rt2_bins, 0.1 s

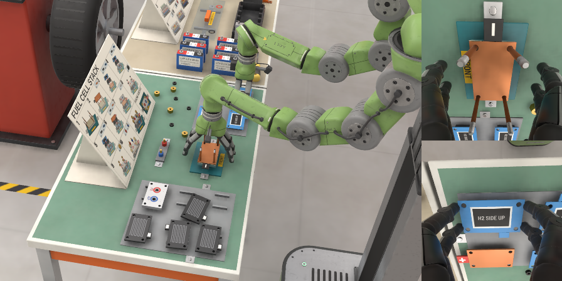R 470 -348 20, 0 0 -100, 1 100 0, 92, tips 18 -54 147, 18 54 147, -18 54 147, -18 -54 147. L 542 -27 25, 0 0 -100, 100 -1 0, 126, tips 19 74 146, 18 -74 147, -18 -74 147, -18 74 146. Base. Camera 401 1306 1296, 8 -73 -67, -99 -15 5

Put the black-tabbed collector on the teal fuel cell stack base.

0 128 128 128 128 128 128 99 128 128 128 128 128 128 128 128 128 128 128 128 128 128 138 128 129 129 0 128 128 128 128 128 128 128 128 128 128 128 128 128 128 128
